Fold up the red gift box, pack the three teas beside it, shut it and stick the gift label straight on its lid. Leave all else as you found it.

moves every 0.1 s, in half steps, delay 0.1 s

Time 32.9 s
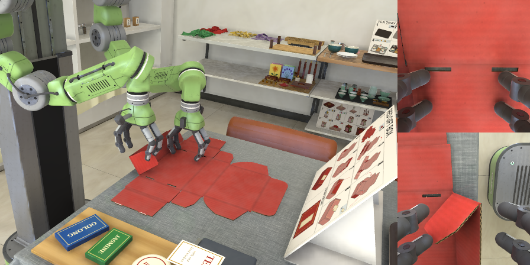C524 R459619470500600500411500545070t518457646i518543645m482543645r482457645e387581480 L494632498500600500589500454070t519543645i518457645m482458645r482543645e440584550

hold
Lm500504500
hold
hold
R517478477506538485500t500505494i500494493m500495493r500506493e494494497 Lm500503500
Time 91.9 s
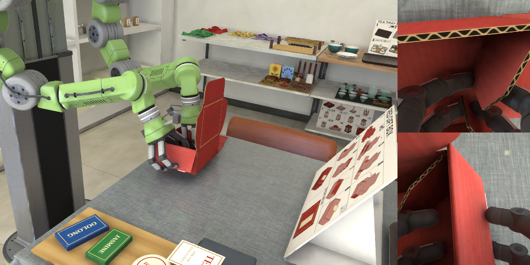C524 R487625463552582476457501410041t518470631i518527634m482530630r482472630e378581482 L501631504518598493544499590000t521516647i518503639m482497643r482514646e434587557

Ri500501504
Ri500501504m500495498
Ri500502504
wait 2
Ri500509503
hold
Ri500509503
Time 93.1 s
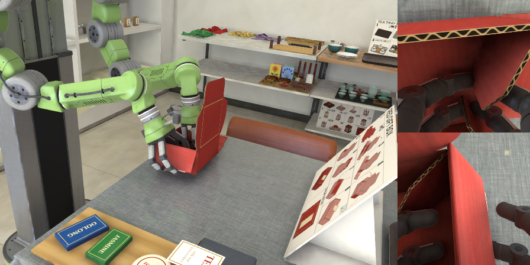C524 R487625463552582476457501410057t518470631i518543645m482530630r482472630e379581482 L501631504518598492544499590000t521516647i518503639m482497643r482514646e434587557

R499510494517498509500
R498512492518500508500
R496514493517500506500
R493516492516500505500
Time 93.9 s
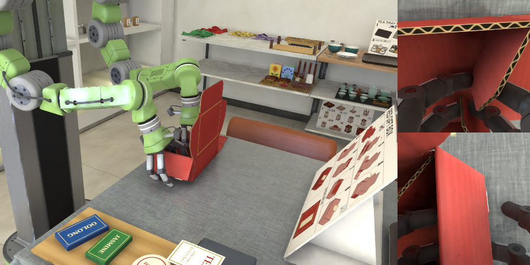C524 R485631460545589495458516411062t518470631i518547646m482527629r482472630e383581480 L501631504517598493545499589000t520516646i518503639m482496643r482512646e434587557

hold
hold
hold
hold
Rt500496502m500499500r500495499
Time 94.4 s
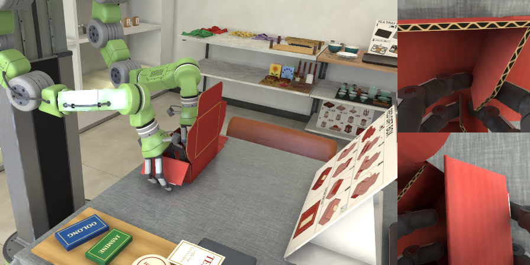C524 R485632459544590499457520412062t518470631i518547646m482526628r482472630e383581479 L501631503517598493545499589000t520516646i518503640m482495644r482511645e434587557

Rt500492502m500499500r500487501
Rt500493502m500499500r500484503
Rt500490510m500499500r500485502
Rt500495510r500494503
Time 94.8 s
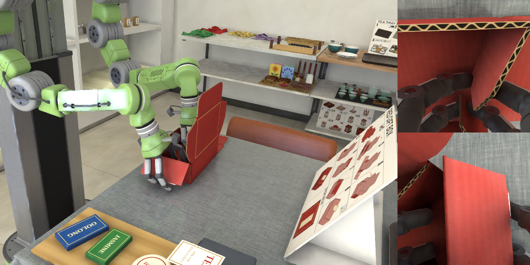C524 R484632459544590499458520412068t518464633i518547646m482526629r482462631e383581479 L501631503517598493545499589000t520516646i518502640m482495644r482511645e434587557

Rt501499510r500499504
Rt501496508
Rt501492507r500500504
Rt500485504r500498503
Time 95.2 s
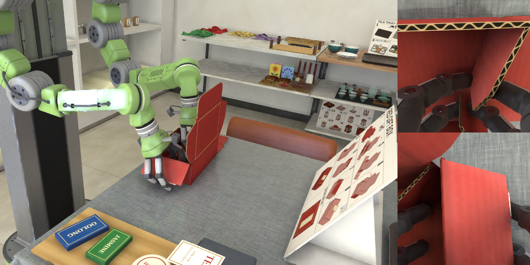C524 R484632459544590499458520412073t519459645i518547646m482526629r482455636e383581479 L501631503517598493545499589000t520516646i518502640m482495644r482511645e434587557

Rt499481499r500496503
Rt498474493r500495503
Rt498472489r500495502
Rt498477490r500495502
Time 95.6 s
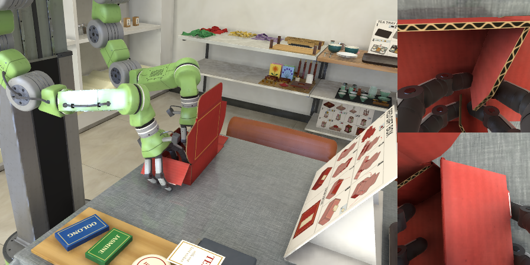C524 R484632459544590499458520412094t518437647i518547646m482526629r482452639e383581479 L501631503517598493545499589000t520516646i518502640m482495644r482511645e434587557

Rt500495498m500499500r500494502
R495500496t501513506r500494502
R490500490498498501500t502519507r500494501e494494501
R487500482t501516505r500494501e496492500
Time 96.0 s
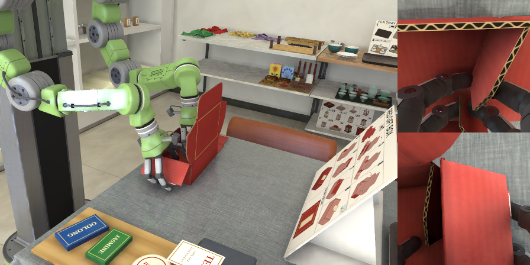C524 R484632458544590499458520412109t517422641i518547646m482526629r482444642e383581479 L501631503517598493545499589000t520516646i518502640m482495644r482511645e434587557

R487500477499498503500t501509502r500494501
R487502473500500504500t500505501r500495500
R488500470501500506500r500497500
R489496472501500506500
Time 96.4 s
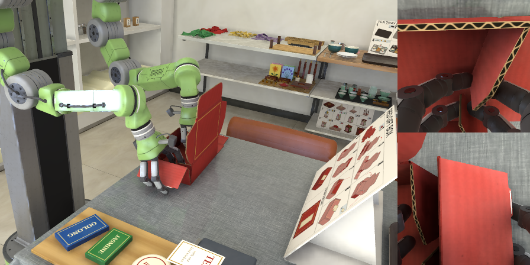C524 R481632454543590500459519411093t518438646i518547646m482526629r482437643e382580479 L501631503517598493545499589000t520516646i518502640m482495644r482511645e434586557

R491494475
R491492480502500503500t500499500
R493486483501500502500t500496501
R497484486t500498502
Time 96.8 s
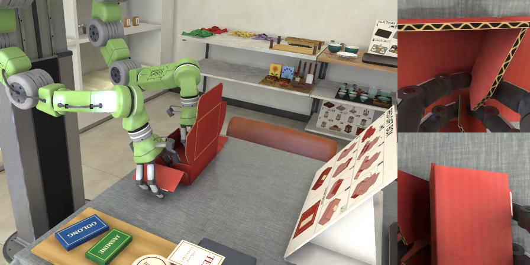C524 R479631449539592501459519411096t518436646i518547646m482526629r482436643e384579478 L501631503517598492545499589000t520515646i518501640m482494644r482510645e434586557

Rt501502503
Rt501507504
Rt501511503
Rt501516502
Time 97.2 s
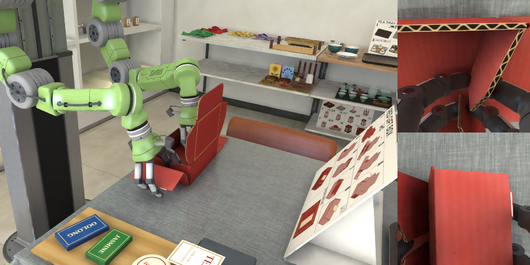C524 R479630448539592501459518411102t518429647i518547646m482526629r482436643e384578477 L501631503517598492545500589000t520514646i518501640m482494644r482510645e434586557

Rt501520500
R497494495500500500500t500519499 L496524505
R496486493499498498500t500519498 L497528506
R496476493t499513499
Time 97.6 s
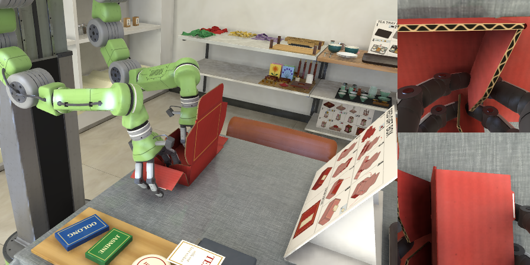C524 R479630448539592501459518410092t519440646i518547646m482526629r482436643e384578478 L501631503517598491545500589000t520513646i518500640m482493644r482509645e433586557

R498468497503500496500t499506502
R497464499507502496500
R497462502
R496460505507502496500
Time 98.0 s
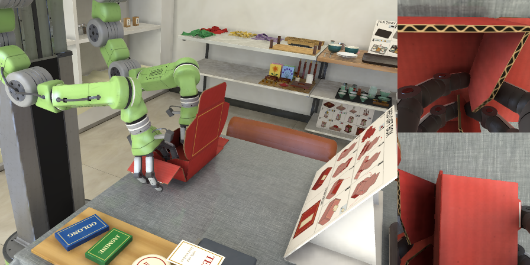C524 R478625449539592501461518410092t517440646i518547646m482526629r482436643e383577478 L501631503517598491545500589000t520513646i518500640m482493644r482508644e433587557

R498458508509502495500
R497464515509500495500t501495500
R501468522507500496500
R506470527506500499500t501493499
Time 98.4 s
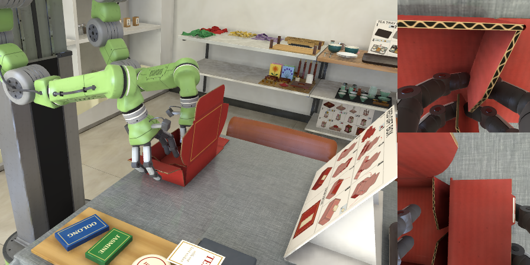C524 R477618450541591504460522411084t517447647i518547647m482526629r482436643e382576478 L500631502517598492545500589000t520513646i518500640m482492644r482507643e434587557

R507472528504500500500
R510476526
R510480526502500499500
R510484517
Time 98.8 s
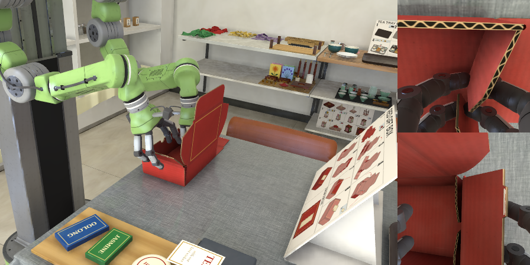C524 R478612456542590507461525412092t519439647i518547646m482526629r482436643e382575479 L501631503517598492545500589000t520513646i518500640m482492644r482507643e434586557

hold
hold
hold
hold
hold
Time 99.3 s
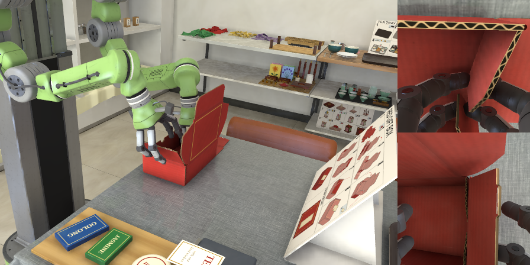C524 R479610458543590507461526412092t519439647i518547646m482526629r482436643e383574479 L501631503517598492545500589000t520513646i518500640m482492644r482507643e434586557

R505500504
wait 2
R501500502
hold
Rt500508500i500498500m500502501r500511503
R502496503498502501500t500516500i500492494r500517504
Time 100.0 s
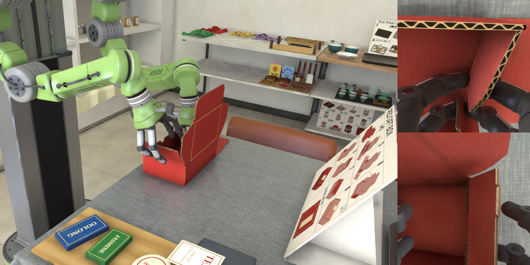C524 R479610459543590507461526412092t519439647i518547646m482526629r482436643e383574479 L501631503517598492545500589000t520513646i518500640m482492644r482507643e434586557

R504492507498506501500t500519495i500488488m500501501r500520501
R507488512t500515493i500487485r500516497
R510488517t500510491i500491489m500499500r500513490
R512488521t500508490i500496495m500499500r500513486
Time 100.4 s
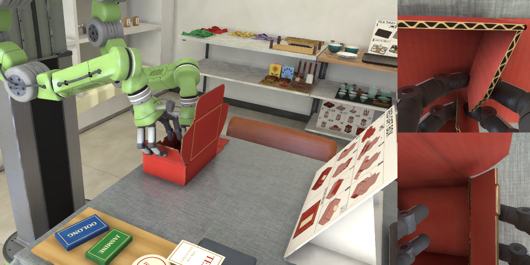C524 R480608460543590506459525413060t519459643i518535636m482529631r482456645e383574479 L501631503517598492545500589000t520513646i518500640m482492644r482507643e434586557

R513490523t500510494i500499501m500496499r500505500
R513492523t500511500i500489499m500486495r500512504
R513494523t500515502i500477493m500476488r500525501
R514496524t500520498i500469485m500471482r500539487
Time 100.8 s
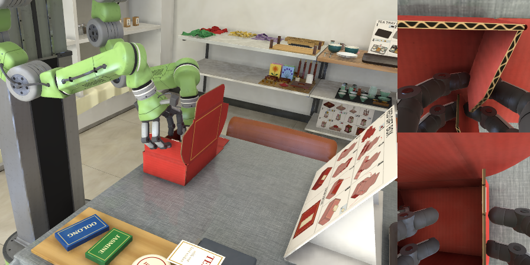C524 R482606464543590506459525413046t518469634i518531632m482529631r482466637e385573479 L501631503517598492545500589000t520513646i518500640m482492644r482507643e434586557

R514500524t500514498i500480490m500482490r500527489
R514506524t500488503i500513505m500517510r500488494
R512508525t500484499i500526510m500533516r500471499
R513512523t500485496m500538514r500472499
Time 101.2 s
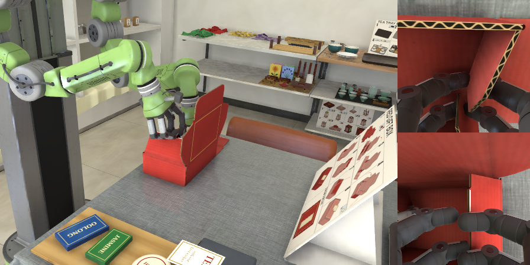C524 R485606469543590506459525413005t519485635i518505623m482504618r482496631e386573479 L501631503517598492545500589000t520513646i518500640m482492644r482507643e434586557

R512516521i500513502m500530505r500486499
R512520521m500520501
R511522519m500511500
R509524516m500503500
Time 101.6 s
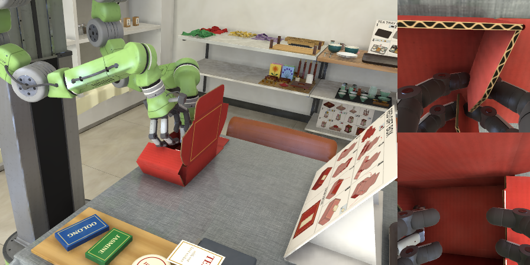C524 R487609474543590505458525413043t519470631i518529631m482542632r482470630e387574480 L501631503517598492545500589000t520513646i518500640m482492644r482507643e434586557

R507524512t500500499m500497500
R505522509m500493500
R503516505m500491500
R499496498m500491500
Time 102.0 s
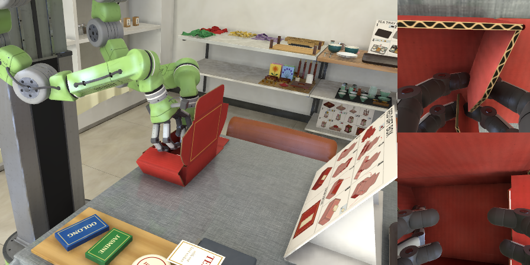C524 R488613476543590505458525413044t519470631i518530631m482544632r482470630e387576481 L501631503517598492545500589000t520513646i518500640m482492644r482507643e434586557

R497476490m500491500
R490466478m500492499
R484466468m500494499
R481474458m500496499e488484495 Le497508504
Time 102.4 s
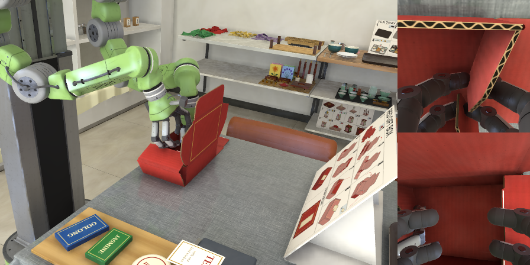C524 R487610474543590506458525413044t519470630i518530631m482532631r482470630e387575480 L501631503517598492545500589000t520513646i518500640m482492644r482507643e434586557

R478486453
R476502449
R476514449
R477522451m500501501
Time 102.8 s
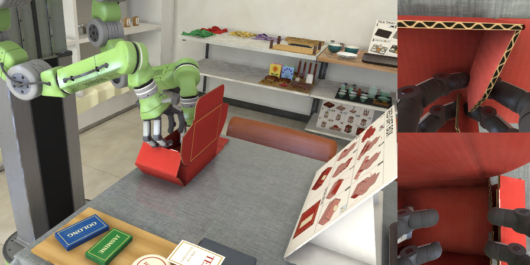C524 R482606464543590506459526413044t519470630i518530631m482528630r482470630e384573479 L501631503517598492545500589000t520513646i518500640m482492644r482507643e434587557

R480528456
R482530460m500502501
R486528467
R491518480
